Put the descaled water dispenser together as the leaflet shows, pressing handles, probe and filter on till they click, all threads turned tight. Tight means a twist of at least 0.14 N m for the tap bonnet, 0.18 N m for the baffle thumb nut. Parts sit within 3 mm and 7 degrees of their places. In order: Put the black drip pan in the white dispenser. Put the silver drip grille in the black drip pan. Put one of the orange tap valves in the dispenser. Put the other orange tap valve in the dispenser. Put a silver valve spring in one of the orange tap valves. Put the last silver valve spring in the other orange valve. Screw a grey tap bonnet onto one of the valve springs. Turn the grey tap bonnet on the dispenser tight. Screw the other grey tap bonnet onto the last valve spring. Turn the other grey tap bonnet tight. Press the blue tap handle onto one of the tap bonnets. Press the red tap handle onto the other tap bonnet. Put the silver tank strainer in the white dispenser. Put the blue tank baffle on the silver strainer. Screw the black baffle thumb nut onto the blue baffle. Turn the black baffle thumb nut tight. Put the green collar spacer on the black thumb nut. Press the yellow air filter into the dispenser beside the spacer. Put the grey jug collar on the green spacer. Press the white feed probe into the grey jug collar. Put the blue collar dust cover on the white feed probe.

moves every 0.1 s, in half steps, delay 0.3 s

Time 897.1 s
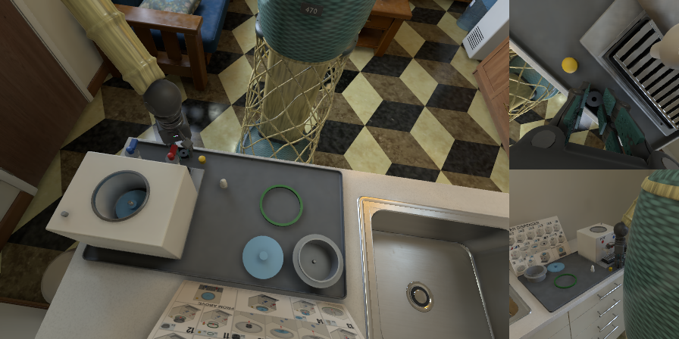C562 R453668353500600499407499462023e398515404

R500478498500498500500
R494452496500496500500
R482428491500488500500
R471412483500478500500
R465402475500474500500
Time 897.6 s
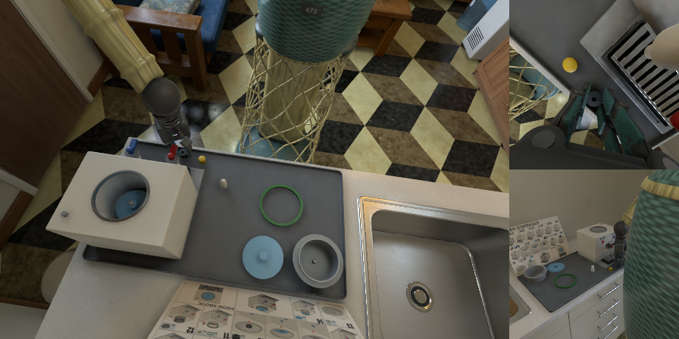C562 R452663352500600499408499461023e397512407

R463402469502474502500
R467404461502472502500
R473406453500472500500
R478412441500472500500
R480420431500470500500
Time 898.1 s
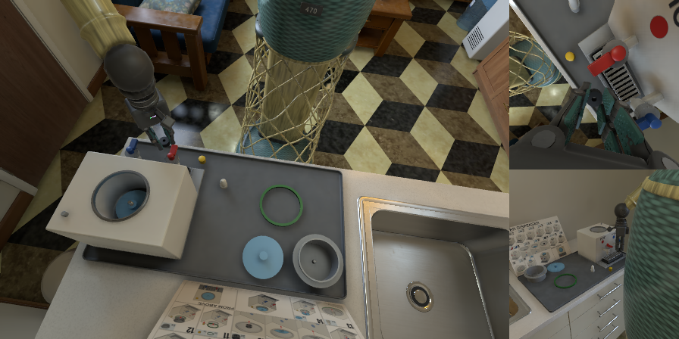C562 R443637345499600499419499441023e394503424

R483432416500468500500
R487446406500470502500
R489462398500470502500
R489476394500468500500
R491490398498466500500
